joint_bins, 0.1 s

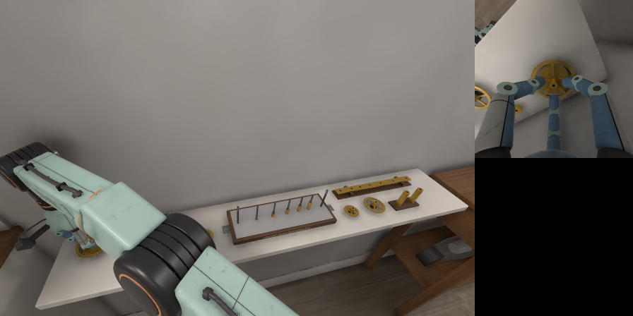R joints -49 57 28 -8 88 23, 446 506 43, 0 0 -100, 91 42 0, 32, tips 0 -24 146, 20 12 146, -20 12 146. Torso joints 156. Base. Camera 65 190 558, 75 -18 -63, -23 -97 0

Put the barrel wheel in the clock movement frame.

128 129 128 128 127 128 43 128 129 128 127 127 128 129 127 128 128 128 128 128
